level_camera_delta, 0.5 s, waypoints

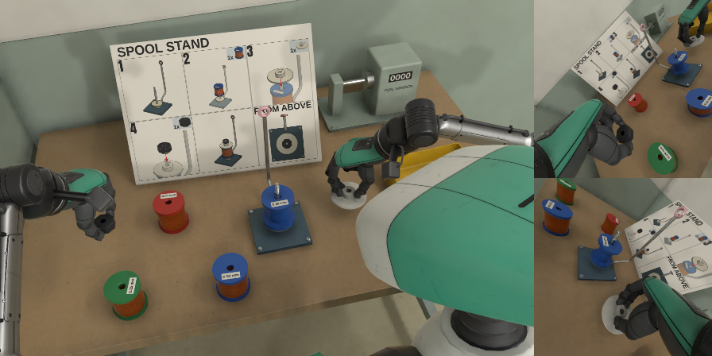R 129 734 668, 1 100 0, -90 1 44, 18, tips 14 32 124, 24 64 125, 6 66 125, -10 43 56, -22 42 51. L -289 608 500, 1 100 1, -19 1 -98, 14, tips 14 -27 124, 15 -67 125, 6 -45 62, -10 -43 56, -22 -42 51. Base. Camera 795, -3 72 69, 100 5 0

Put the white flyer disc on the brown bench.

R498528502500501500485t501512496i498495499m500493498r500499500l501499501 L500501500500500500486t501488497i502514496m500500500r500501500l501500500 B500500500
